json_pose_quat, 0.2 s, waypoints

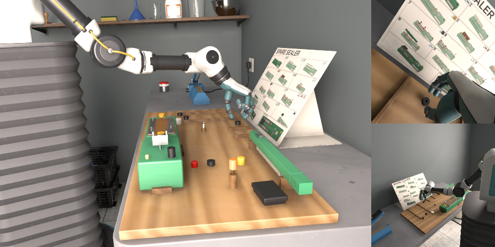R 620 -318 54, 0 0 -100, 93 -36 0, 29, tips 15 25 124, 24 69 125, 6 69 126, -10 40 66, -21 39 60. Base. Camera 13 -1149 315, 42 87 -27, 89 -45 -5
{"arm": {"position": [0.620, -0.318, 0.054], "rotation": [0.001, -0.824, -0.567, 0.002], "gripper": 0.029, "thumb": [0.015, 0.025, 0.124], "index": [0.024, 0.069, 0.125], "middle": [0.006, 0.069, 0.126], "ring": [-0.010, 0.040, 0.066], "little": [-0.021, 0.039, 0.060]}, "base": [0.000, 0.000, 0.000]}

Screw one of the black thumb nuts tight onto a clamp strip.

{"arm": {"position": [0.620, -0.318, 0.039], "rotation": [0.000, -0.824, -0.566, 0.000]}, "base": [0.000, 0.000, -0.001]}
